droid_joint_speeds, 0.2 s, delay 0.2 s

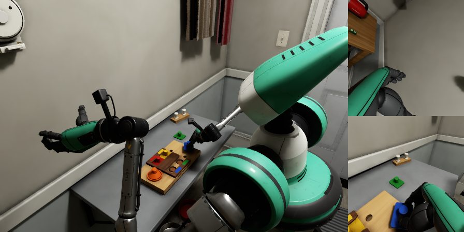R joints 91 50 -107 130 -152 96 -20, 478 -159 71, 48 23 -84, 44 -90 1, 6, tips 15 31 124, 16 59 125, 7 45 63, -10 43 56, -22 42 51. L joints 38 52 13 136 22 -98 140, 493 396 456, 99 -14 -4, -12 -93 35, 96, tips 15 12 123, 21 -106 124, 4 -106 125, -13 -107 122, -28 -104 102. Torso joints 231. Base. Camera -78 595 771, 57 -65 -50, -76 -65 -1

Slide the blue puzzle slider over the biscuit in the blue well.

[0.09, -0.59, -0.12, -0.37, 0.55, 0.39, 0.80, 1.00, 0.000, 0.000, 0.000, 0.000, 0.000, 0.000, 0.000, 0.000, 0.000, 0.000, 0.000, 0.000, 0.000, 0.000, 0.000, 0.00, 0.00, -0.01, 0.00, 0.00, 0.00, 0.00, 0.00, 0.000, 0.000, 0.000, 0.000, 0.000, 0.000, 0.000, 0.000, 0.000, 0.000, 0.000, 0.000, 0.000, 0.000, 0.000, 0.001, 0.000, 0.000, 0.00]
